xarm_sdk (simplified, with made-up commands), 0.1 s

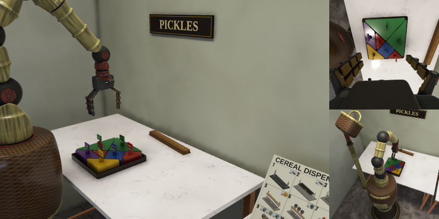R 439 -129 271, 1 1 -100, 96 -28 0, 132. Base. Camera -617 -1189 757, 79 53 -31, 56 -83 -1
arm.set_servo_cartesian([439.3, -129.2, 271.3, 179.8, -0.5, 73.7])
arm.set_gripper_position(850)
base.move(0.0, 0.0, 0.0)

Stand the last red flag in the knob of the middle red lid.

finish()
